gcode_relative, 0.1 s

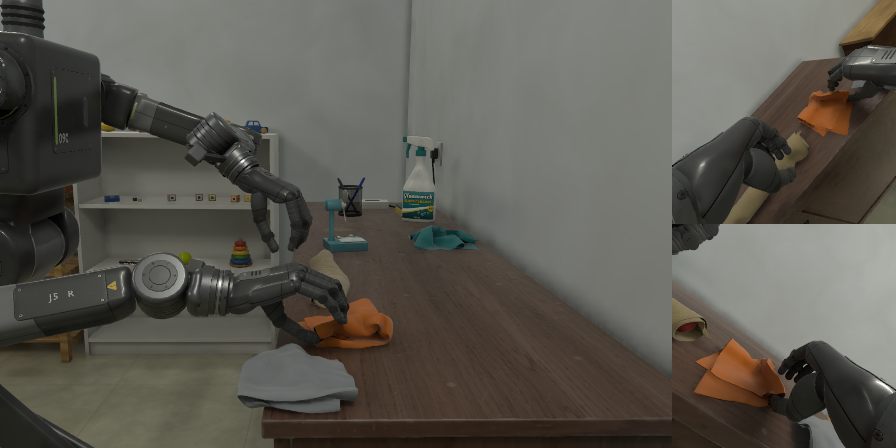R 526 -287 836, 70 7 -71, 70 7 71, 33, tips 15 23 124, 21 71 126, 4 70 125, -13 72 122, -28 73 109. L 457 -87 903, 16 -6 -99, -94 31 -17, 18, tips 15 -30 125, 21 -64 126, 4 -63 126, -12 -63 122, -27 -66 109. Base. Camera 512 -996 1108, 4 98 -18, 100 -4 1

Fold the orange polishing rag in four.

T1 G91 G1 X0.4 Y0.8 Z2.1 A0.7 B-0.1 C-0.1 S32.7
